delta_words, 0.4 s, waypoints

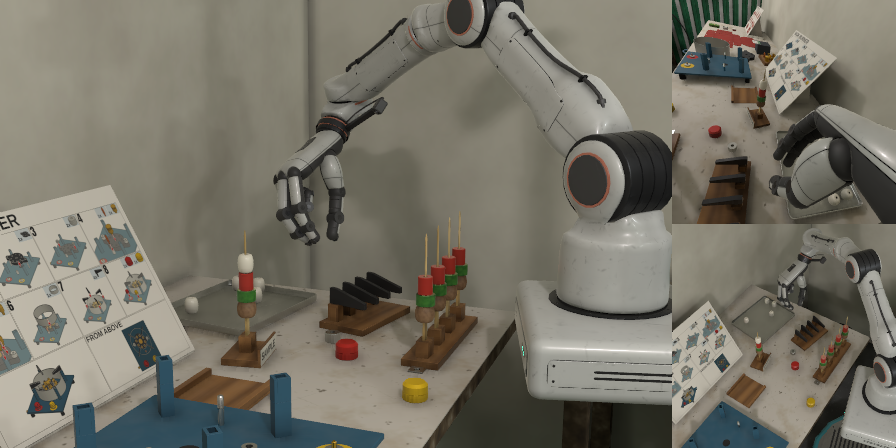R -29 371 1650, 19 94 -29, -83 0 -55, 24, tips 21 44 177, 33 89 178, 9 89 178, -14 58 94, -30 56 84. Base. Camera 522, 0 21 98, 100 0 0

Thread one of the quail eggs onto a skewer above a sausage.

R left 125 down 91 away 46 cw 16 close 1t500500500i500500500m500500500r500500500l500500500 B500500500
